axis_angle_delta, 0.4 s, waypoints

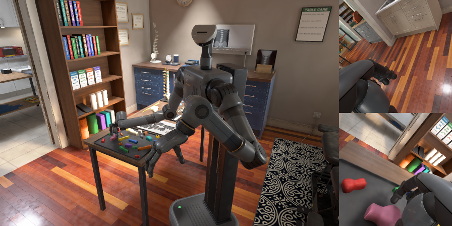R 554 -489 34, 2 -4 -100, 39 -92 4, 27, tips 17 16 124, 26 77 125, 6 44 75, -13 40 66. L 422 455 399, 0 0 -100, -100 0 0, 96, tips 17 13 122, 29 -106 123, 6 -107 125, -18 -107 121. Base. Camera 586 1006 833, -28 -87 -39, -95 31 -1

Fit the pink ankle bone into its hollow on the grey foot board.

right position: -0.1 0.0 -0.2; rotation: -0.20 -0.98 -0.01 0.1; gripper: 1.9; thumb: 0.0 0.5 0.0; index: 0.0 -0.7 0.0; middle: 0.0 0.0 0.0; ring: 0.0 0.0 0.0
left position: 0.0 0.0 0.0
base: 0.0 0.0 0.0
